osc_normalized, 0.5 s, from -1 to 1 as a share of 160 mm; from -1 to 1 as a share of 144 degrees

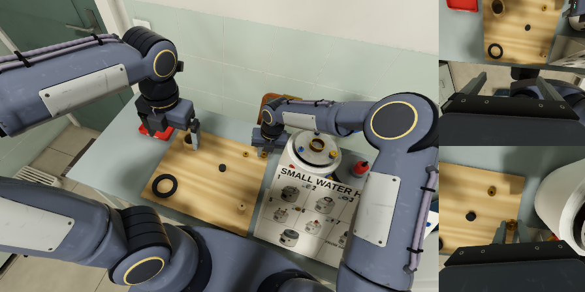R 498 15 133, -1 0 -100, 23 -97 0, 23. L 301 239 383, 0 0 -100, 0 -100 0, 110. Base. Head 20 56. Camera 40 25 811, 53 19 -83, 34 -94 0

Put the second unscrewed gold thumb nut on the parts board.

[-0.001, 0.003, -0.515, -0.003, 0.000, -0.342, 0.80, 0.000, 0.000, 0.000, 0.000, 0.000, 0.000, -1.00, 0.000, 0.000, 0.000, 0.000, 0.000]
